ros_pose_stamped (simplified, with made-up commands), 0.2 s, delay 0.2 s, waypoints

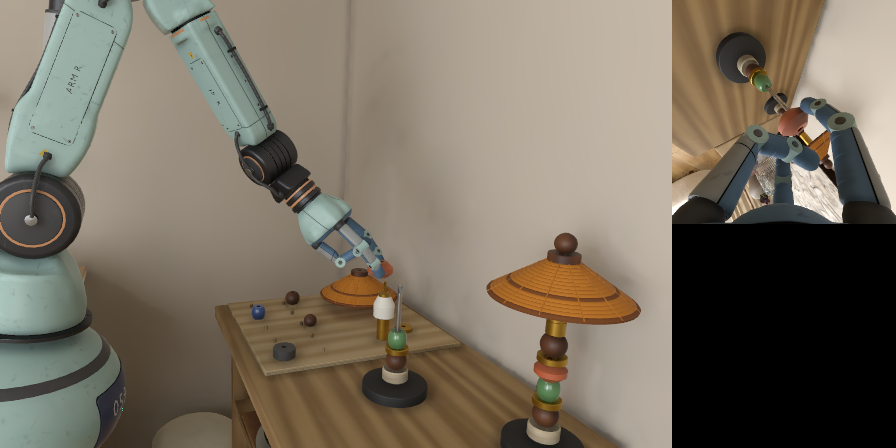R 477 14 1031, 66 -22 -72, 69 -20 70, 45, tips 0 28 102, 28 15 153, -28 14 152. Base. Camera 256 -797 1265, 19 96 -19, 98 -19 3
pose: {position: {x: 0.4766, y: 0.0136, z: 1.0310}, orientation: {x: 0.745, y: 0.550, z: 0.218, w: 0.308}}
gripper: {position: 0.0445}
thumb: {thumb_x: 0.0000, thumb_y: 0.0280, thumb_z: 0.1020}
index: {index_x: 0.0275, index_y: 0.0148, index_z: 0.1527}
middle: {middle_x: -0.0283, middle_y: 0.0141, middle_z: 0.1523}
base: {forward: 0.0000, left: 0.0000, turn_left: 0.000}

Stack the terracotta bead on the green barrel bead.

pose: {position: {x: 0.5066, y: -0.0094, z: 1.0424}, orientation: {x: 0.756, y: 0.534, z: 0.217, w: 0.310}}
gripper: {position: 0.0297}
thumb: {thumb_x: 0.0000, thumb_y: 0.0279, thumb_z: 0.1021}
index: {index_x: 0.0213, index_y: 0.0139, index_z: 0.1517}
middle: {middle_x: -0.0222, middle_y: 0.0129, middle_z: 0.1513}
base: {forward: 0.0000, left: 0.0001, turn_left: 0.000}
